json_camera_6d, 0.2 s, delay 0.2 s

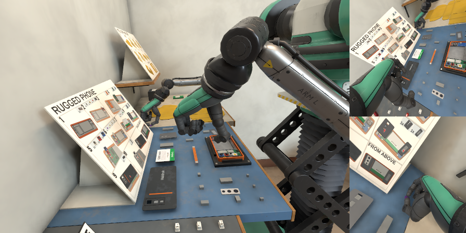R -117 48 909, 10 98 17, -99 12 -10, 0, tips 17 35 107, 19 55 108, 7 44 68, -10 41 61, -21 40 55. L 64 48 413, 19 89 42, 75 15 -65, 36, tips 15 -12 112, 15 -82 113, 6 -44 74, -9 -40 66, -21 -39 60. Base. Camera 349, -8 -94 -32
{"right": {"position": [-0.117, 0.048, 0.909], "rotation": [0.117, 0.158, -0.980, -0.988, 0.118, -0.099], "gripper": 0.000, "thumb": [0.017, 0.035, 0.107], "index": [0.019, 0.055, 0.108], "middle": [0.007, 0.044, 0.068], "ring": [-0.010, 0.041, 0.061], "little": [-0.021, 0.040, 0.055]}, "left": {"position": [0.064, 0.048, 0.413], "rotation": [0.635, -0.439, 0.636, 0.749, 0.148, -0.646], "gripper": 0.036, "thumb": [0.015, -0.012, 0.112], "index": [0.015, -0.082, 0.113], "middle": [0.006, -0.044, 0.074], "ring": [-0.009, -0.040, 0.066], "little": [-0.021, -0.039, 0.060]}, "base": [0.000, 0.000, 0.000]}

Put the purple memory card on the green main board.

{"right": {"position": [-0.102, 0.043, 0.891], "rotation": [0.113, 0.158, -0.981, -0.988, 0.118, -0.095], "gripper": 0.000, "thumb": [0.018, 0.038, 0.105], "index": [0.019, 0.052, 0.107], "middle": [0.007, 0.044, 0.069], "ring": [-0.010, 0.041, 0.061], "little": [-0.021, 0.040, 0.055]}, "left": {"position": [0.064, 0.048, 0.413], "rotation": [0.635, -0.439, 0.635, 0.748, 0.148, -0.647], "gripper": 0.036, "thumb": [0.015, -0.012, 0.112], "index": [0.015, -0.082, 0.113], "middle": [0.006, -0.044, 0.074], "ring": [-0.010, -0.040, 0.065], "little": [-0.021, -0.039, 0.060]}, "base": [0.000, 0.000, 0.000]}
